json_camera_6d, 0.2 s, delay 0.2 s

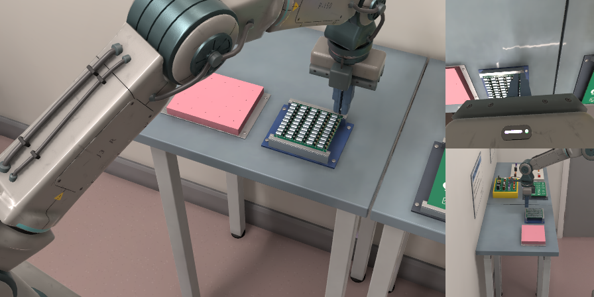R 205 -75 1104, 5 65 75, 90 29 -31, 3. Camera 1651, -5 -65 -76
{"arm": {"position": [0.205, -0.075, 1.104], "rotation": [0.422, -0.699, 0.577, 0.905, 0.289, -0.313], "gripper": 0.003}}

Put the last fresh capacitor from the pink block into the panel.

{"arm": {"position": [0.206, -0.072, 1.107], "rotation": [0.425, -0.698, 0.576, 0.904, 0.290, -0.314], "gripper": 0.000}}
